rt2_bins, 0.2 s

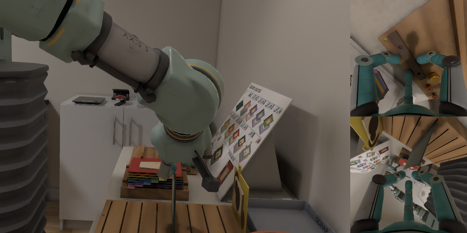R 504 -247 968, 7 80 -60, -100 8 0, 16, tips 0 -16 146, 14 8 146, -13 8 146. L 604 219 807, 0 0 -100, -100 9 0, 39, tips 0 27 133, 24 -14 132, -24 -14 132. Base. Camera 414 -905 1168, 12 98 -18, 99 -11 6

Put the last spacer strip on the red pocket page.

0 128 128 128 128 128 128 225 128 128 128 128 128 128 128 128 128 128 128 127 128 128 128 185 128 128 128 128 128 128 128 128 128 128 128 128
